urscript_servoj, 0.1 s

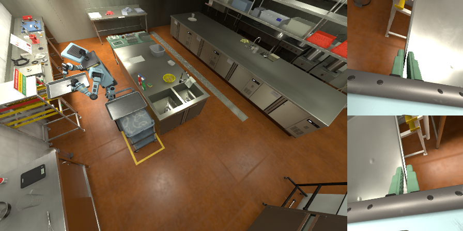R joints 51 29 -27 121 36 -101 47, 509 -189 1055, 58 18 -80, 0 -98 -22, 8. L joints 46 32 -26 134 37 -106 54, 448 191 1057, 59 -17 -79, 1 -98 21, 8. Torso joints 496. Base. Camera -92 2088 2506, -35 -42 -84, -84 54 8
servoj([0.8916, 0.4989, -0.4647, 2.1171, 0.6273, -1.7675, 0.8286]) # right
rq_move(235) # right
servoj([0.8088, 0.5615, -0.4545, 2.3441, 0.6428, -1.8549, 0.9379]) # left
rq_move(235) # left
set_torso([0.496])
set_base([0.000, 0.000, 0.0000])

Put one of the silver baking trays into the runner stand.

servoj([0.9480, 0.4816, -0.4247, 2.1890, 0.6131, -1.8228, 0.8284]) # right
rq_move(254) # right
servoj([0.8727, 0.5410, -0.4197, 2.4060, 0.6362, -1.9109, 0.9379]) # left
rq_move(255) # left
set_torso([0.473])
